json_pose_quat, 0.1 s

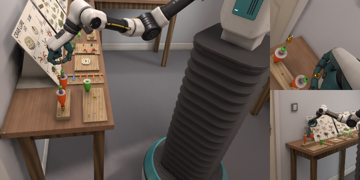R 563 -458 181, 0 0 -100, 97 -24 0, 0, tips 17 35 106, 19 56 107, 7 44 64, -10 41 57, -22 41 52. Base. Camera 949 247 691, -61 -49 -62, -68 72 10
{"arm": {"position": [0.563, -0.458, 0.181], "rotation": [0.001, -0.787, -0.617, -0.001], "gripper": 0.000, "thumb": [0.017, 0.035, 0.106], "index": [0.019, 0.056, 0.107], "middle": [0.007, 0.044, 0.064], "ring": [-0.010, 0.041, 0.057], "little": [-0.022, 0.041, 0.052]}, "base": [0.000, 0.000, 0.000]}

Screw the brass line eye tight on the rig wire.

{"arm": {"rotation": [-0.003, -0.917, -0.400, -0.001], "thumb": [0.018, 0.041, 0.103], "index": [0.020, 0.050, 0.105], "middle": [0.007, 0.045, 0.063], "little": [-0.021, 0.041, 0.052]}}
